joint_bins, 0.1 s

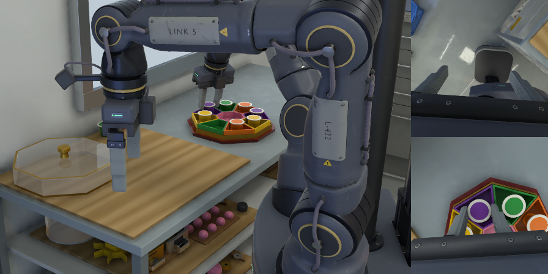R joints 37 26 -32 84 10 40 -13, 314 -672 57, 14 -21 -97, -83 -55 0, 40. L joints -23 6 -6 96 -19 84 20, 386 198 265, 0 0 -100, 0 -100 0, 110. Torso joints 508. Base. Camera 202 1103 705, 6 -92 -39, -100 -7 2

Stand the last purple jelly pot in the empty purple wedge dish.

128 129 128 128 128 127 128 116 128 128 128 128 128 128 128 255 128 128 128 128
